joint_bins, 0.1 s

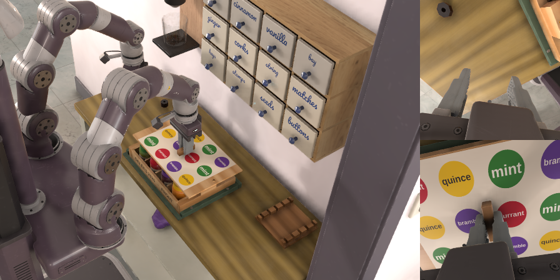R joints -19 5 26 98 -1 50 20, 406 -74 136, 2 -1 -100, -1 -100 1, 13. L joints 7 8 18 105 0 49 -53, 412 233 140, 0 0 -100, -71 -70 0, 57. Torso joints 546. Base. Camera -298 -1073 1357, 45 56 -70, 81 -59 4

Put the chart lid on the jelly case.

123 130 128 126 128 129 133 0 128 128 128 128 128 128 128 154 128 128 128 128
